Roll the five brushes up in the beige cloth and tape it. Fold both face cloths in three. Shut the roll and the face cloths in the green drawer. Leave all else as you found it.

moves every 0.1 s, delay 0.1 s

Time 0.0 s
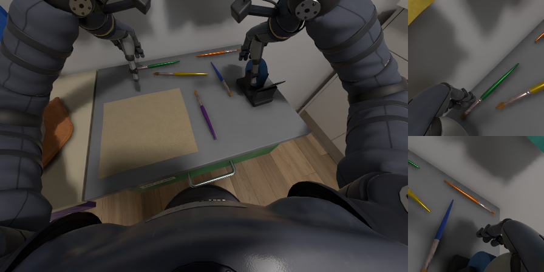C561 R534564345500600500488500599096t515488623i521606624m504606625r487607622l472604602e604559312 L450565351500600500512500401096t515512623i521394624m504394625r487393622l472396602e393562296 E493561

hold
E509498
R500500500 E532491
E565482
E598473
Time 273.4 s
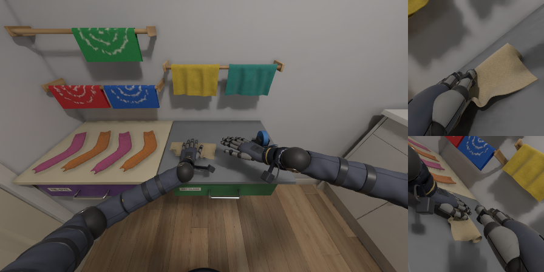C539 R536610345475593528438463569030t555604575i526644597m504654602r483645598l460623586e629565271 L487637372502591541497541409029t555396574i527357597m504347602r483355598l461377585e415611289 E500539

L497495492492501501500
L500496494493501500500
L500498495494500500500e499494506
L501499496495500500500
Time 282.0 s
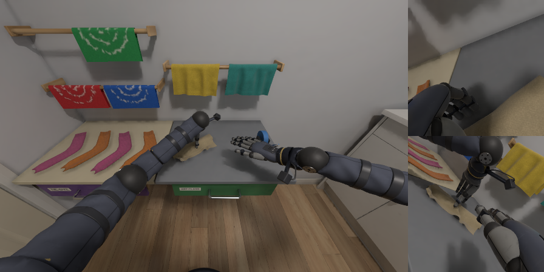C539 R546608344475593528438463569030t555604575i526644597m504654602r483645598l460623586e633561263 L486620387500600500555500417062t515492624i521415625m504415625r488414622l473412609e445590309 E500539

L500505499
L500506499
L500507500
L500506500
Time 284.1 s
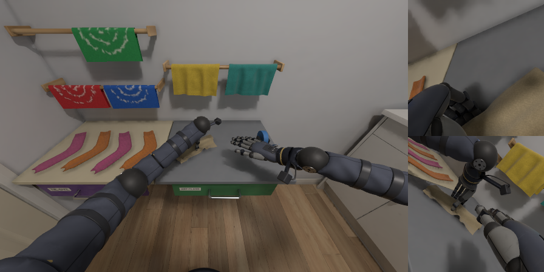C539 R546608344475593528438463569030t555604575i526644597m504654602r483645598l460623586e633561263 L487625386500600500555500417037t515481624i521429626m504429626r488430622l473426609e445593308 E500539

L501500498t500495500i500506500m500506500r500505500l500505500e497499500
L501501498t500494500i500506500m500506500r500505500l500505500e497499500
Lt500498499i500507499m500507499r500505500l500505500
L500501499500500500500t500498499i500509499m500508499r500505500l500505500
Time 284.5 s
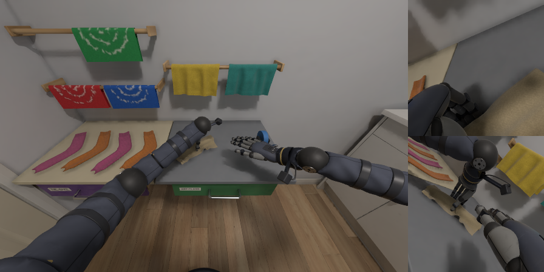C539 R546608344475593528438463569030t555604575i526644597m504654602r483645598l460623586e634561263 L488624385500600500555500417035t515483625i521432626m504433626r488435622l472432609e444592308 E500539

Lm500503499r500506500l500505500
Lt500496500i500507499r500506500l500505500
Lt500494500i500503499m500503499l500506500
Lt501489499i500506498m500504499r500504499
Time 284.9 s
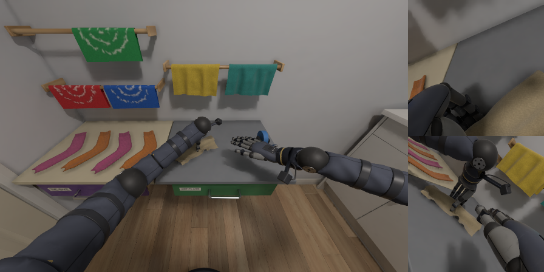C539 R546608344475593528438463569030t555604575i526644597m504654602r483645598l460623586e634561263 L487624385500600500555500417036t515487625i521436626m504436626r487440622l472439609e444593308 E500539

Lt501483498i500508498m500505499
Lt501481497i500509497m500505498
Lr500503499l500501500
Lt500486498i500507498m500504499r500503500
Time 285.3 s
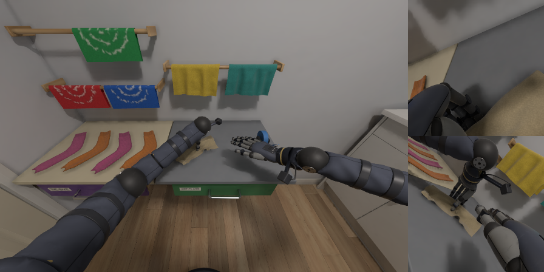C539 R546608344475593528438463569030t555604575i526644597m504654602r483645598l460623586e633561263 L488624385500600500555500416029t516483624i521438625m504439625r487442622l472442609e444592309 E500539

Lt500490499i500505499m500502500l500501500
hold
Lt500489499i499506499m500503500r500502499l500501500
hold
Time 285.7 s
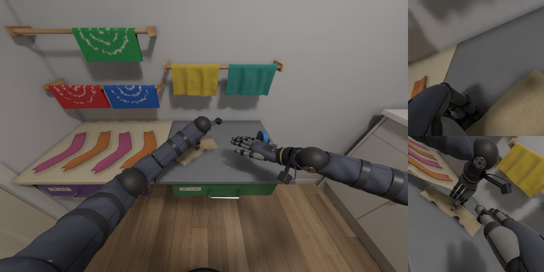C539 R546608344475593528438463569030t555604575i526644597m504654602r483645598l460623586e633561263 L488624385500600500555500417029t516483625i521438625m504439625r487443622l472443609e444592309 E500539

L500503500r501503499l500501500
L500502500499500499500t500488499i500507499m501504499l500502500
L500501499498500498500r500503500
L500499499497500498500t500487498i500507498r500503500
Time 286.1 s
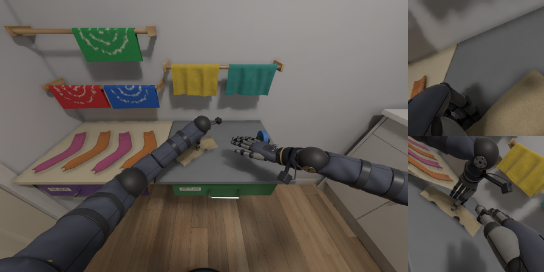C539 R546608344475593528438463569030t555604575i526644597m504654602r483645598l460623586e634561263 L488623385501600499555498417028t516482625i521439626m504440626r487445622l472445609e444592309 E500539

L500498499497500499500t500487498i500508498m500505499r500504500l501502500
L501497499497500498500t500487498
L501496499497500498500t500487498i500508498m500504499
L500496499497500498500t500488498i499507498m500504499r500502499l500502500
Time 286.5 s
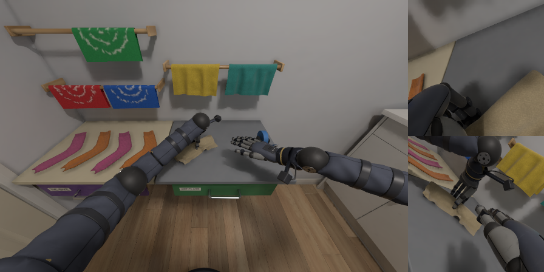C539 R546608344475593528438463569030t555604575i526644597m504654602r483645598l460623586e633561263 L488622384504600494555493417015t516474624i521444625m504443626r487448622l473447609e445591309 E500539

L500496500497500498500t500489498i499507498m500505498r500502500
L500496500t501488498i499508498m500505499r500503500l500502500
L501496500t501487497i500509498m500505499r500503500l500502500
Lm500505499r500504499l500502500
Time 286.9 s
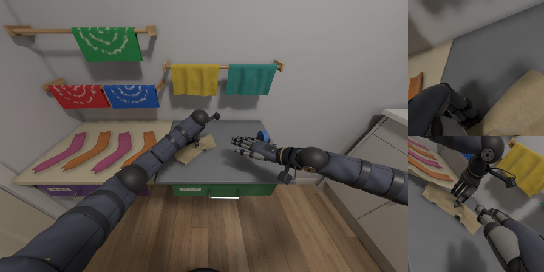C539 R546608344475593528438463569030t555604575i526644597m504654602r483645598l460623586e633561263 L488620384506599492555490417011t516472624i521445626m504446626r487450623l472449609e445590309 E500539

Lt500486497i500511497m500506498l500502500
hold
Lt500485496i499511496m501506498
Lt500484496i498512496m501506498
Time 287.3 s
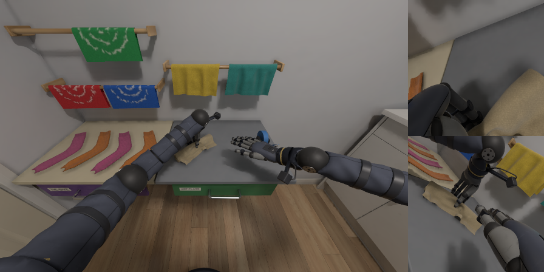C539 R546608344475593528438463569030t555604575i526644597m504654602r483645598l460623586e633561263 L488620384506600492555490417011t516472625i522446626m504448626r486451623l472451609e445590309 E500539

hold
Lt500483496
Lm500507498
Li499512496
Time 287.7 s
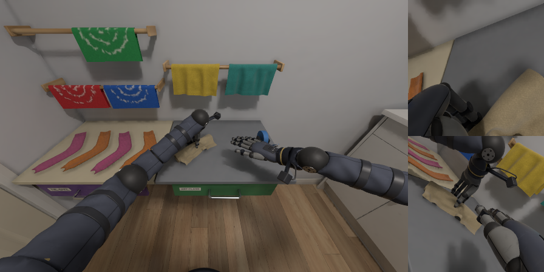C539 R546608344475593528438463569030t555604575i526644597m504654602r483645598l460623586e633561263 L488620384506600492555490417010t516473625i521446627m504448626r487451623l472451609e445590310 E500539

Lt500482495m501507497
Li499513495r501502499
Lt500481495
Lm500507497
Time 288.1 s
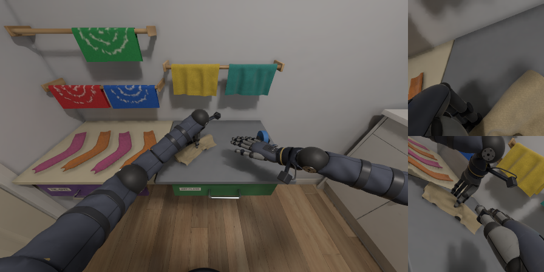C539 R546608344475593528438463569030t555604575i526644597m504654602r483645598l460623586e633561263 L488620384506600492555490417010t516473625i521447626m504449626r487451622l472451609e445590310 E500539

hold
hold
hold
L500500499
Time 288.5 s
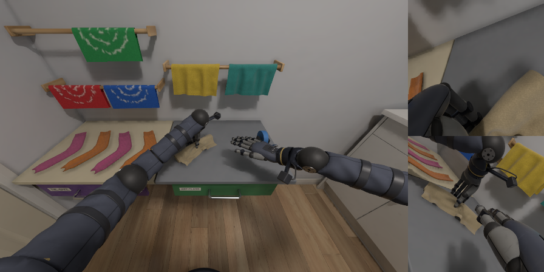C539 R546608344475593528438463569030t555604575i526644597m504654602r483645598l460623586e633561263 L488620384506600492555490417010t516473625i521447626m503450627r487451622l472451609e445590310 E500539

L499500497 B502500500
L499500495 B504500500
L500501495 B506500500
L500501493499500500500 B507500500
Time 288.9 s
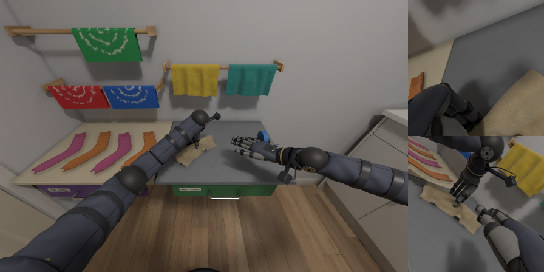C539 R546608344475593528438463569030t555604575i526644597m504654602r483645598l460623586e634561263 L488620382506600492555490417010t516473625i521447626m503450627r487451622l472451609e444591309 E500539

L500500491 B509500500
L500500489 B511500500
L500501489 B512500500
L500501488 B513500500
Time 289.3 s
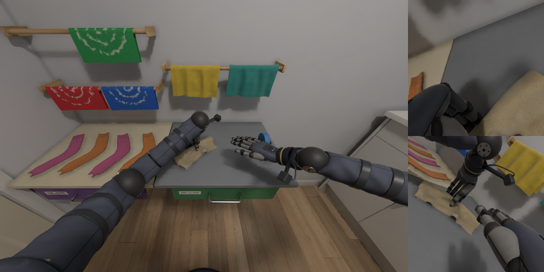C539 R546608344475593528438463569030t555604575i526644597m504654602r483645598l460623586e633561263 L488620378506599491555490417010t516473625i521447626m503450627r487451622l472451609e442593308 E500539

L500500486 B514500500
L500500485 B515500500
L499500485 B515500500
L499501484 B516500500
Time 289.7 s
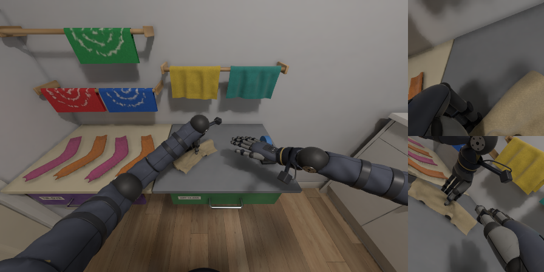C539 R546608344475593528438463569030t555604575i526644597m504654602r483645598l460623586e633561263 L488620371506599491555490417009t516473625i521447626m503450627r487451622l472451609e440597306 E500539

L500500483 B516500500
L500500483 B516500500
L500500484e493505496 B516500500
L500500484e494504496 B516500500
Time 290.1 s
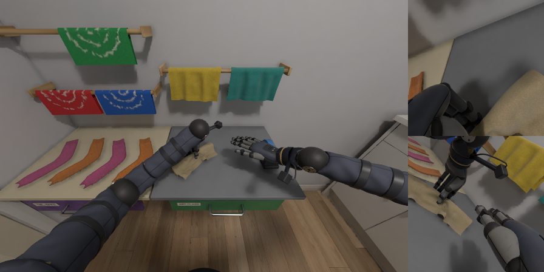C539 R546608344475593528438463569030t555604575i526644597m504654602r483645598l460623586e633561263 L488620364506599491555490417009t516473625i521447626m503450627r487451622l472451609e438600304 E500539

L500500484e495505496 B516500500
L500500485e491499499 B515500500
L500500487e485491504 B514500500
L500500488e484487506 B513500500
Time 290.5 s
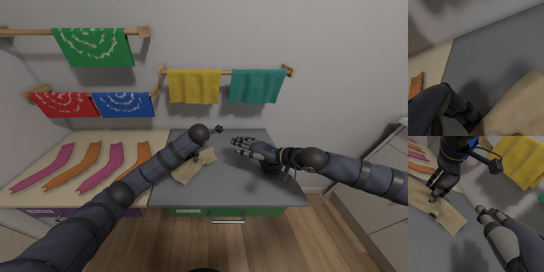C539 R546609344475593528438463569030t555604575i526644597m504654602r483645598l460623586e633561263 L488621357505599491555490417009t516473625i521447626m503450627r487451622l472451609e433599304 E500539

L500500488e486488505 B512500500
L500500489e489490504 B510500500
L500500491e491492503 B509500500
L500500493e494494502 B507500500
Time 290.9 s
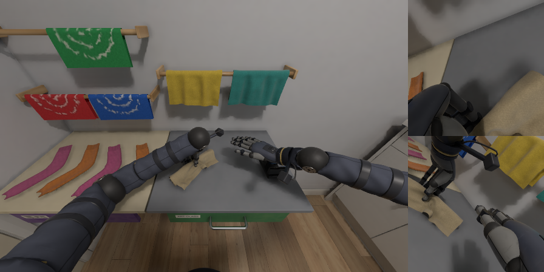C539 R546608344475593528438463569030t555604575i526644597m504654602r483645598l460623586e633561263 L488620353505599491555490417009t516473625i521447626m503450627r487451622l472451609e429595306 E500539

L500500495e495495501 B505500500
L500500496e497497501 B504500500
hold
hold
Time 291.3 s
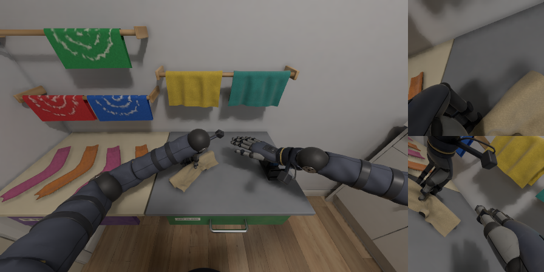C539 R546608344475593528438463569030t555604575i526644597m504654602r483645598l460623586e634561263 L488620351506599491555489417009t516473625i521448626m503450627r487451622l472451609e427593306 E500539

hold
hold
L500500500
hold
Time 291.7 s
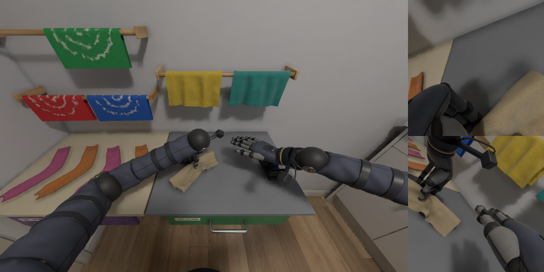C539 R546608344475593528438463569030t555604575i526644597m504654602r483645598l460623586e633561263 L488620351506599491555489417009t516473625i521447626m503450627r487451622l472451609e427593306 E500539

hold
Lt500485497i499510497m501505498
Lm501505497
hold
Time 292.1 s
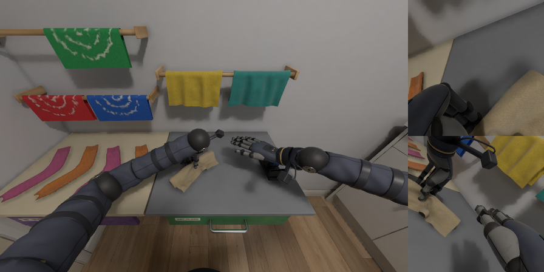C539 R546608344475593528438463569030t555604575i526644597m504654602r483645598l460623586e633561263 L488620351506599491555489417010t516473625i521447626m503450627r487451622l472451609e427593306 E500539

Lt500484496i499511496m501506497
hold
Lt500483496
hold
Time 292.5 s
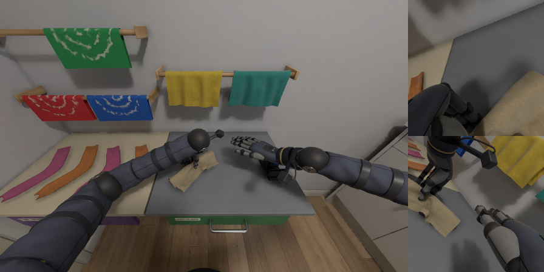C539 R546608344475593528438463569030t555604575i526644597m504654602r483645598l460623586e633561263 L488620351506599491555489417010t516473625i521447626m504450627r487451622l472451609e427593306 E500539

hold
Li499511496
Lt500482496
Lt500482495
Li499512496
Lt500481495
Lm500507497
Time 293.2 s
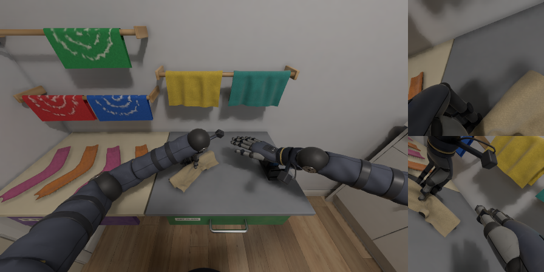C539 R546608344475593528438463569030t555604575i526644597m504654602r483645598l460623586e633561263 L488620351506599491555489417010t516474625i522448626m504450627r487451622l472451609e427593306 E500539

hold
hold
Lt500479495i498512496
hold
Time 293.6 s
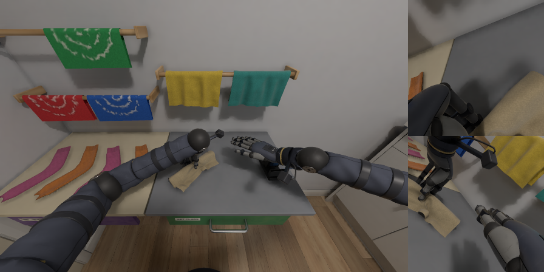C539 R546608344475593528438463569030t555604575i526644597m504654602r483645598l460623586e633561263 L488620351506599491555489417009t516474626i522449626m503450627r487451622l472451609e427593306 E500539

hold
hold
Lm502507496
hold
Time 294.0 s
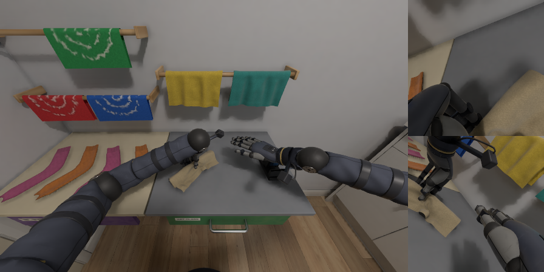C539 R546608344475593528438463569030t555604575i526644597m504654602r483645598l460623586e633561263 L488620351506599491555489417009t516473626i521448626m503450627r487451622l472451609e427593306 E500539

hold
hold
hold
hold
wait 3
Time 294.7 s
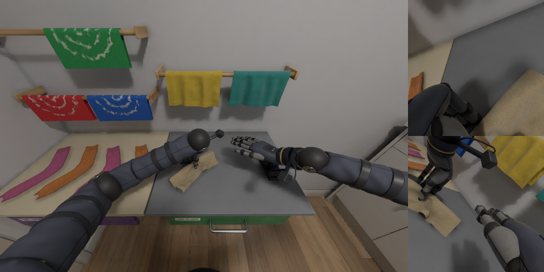C539 R546608344475593528438463569030t555604575i526644597m504654602r483645598l460623586e633561263 L488620351506599491555489417009t517473626i521448626m504450627r487451622l472451609e427593306 E500539

L500500500499500499500
L499500501497500498500e496494502
L498500502494500496500e493489504
L498499503492500495500e492486505
